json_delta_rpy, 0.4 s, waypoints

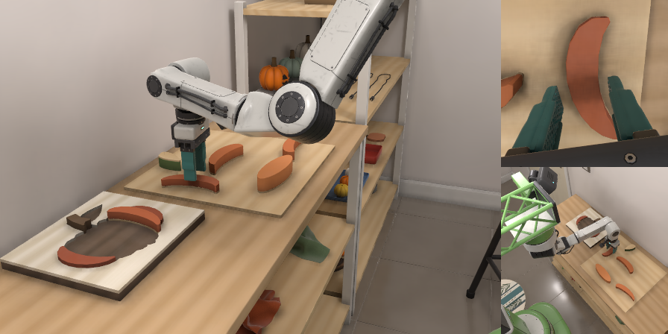R 770 43 48, 0 0 -100, -20 98 0, 48. Base. Camera 106 981 540, 44 -81 -39, -88 -47 -2

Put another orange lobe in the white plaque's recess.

{"arm": {"position": {"x": 0.3, "y": 0.4, "z": -10.9}, "rotation": {"roll": 0.2, "pitch": 0.1, "yaw": -0.3}, "grip": 0.00}, "base": {"forward": 0.4, "left": -0.5, "turn_left": 0.0}}
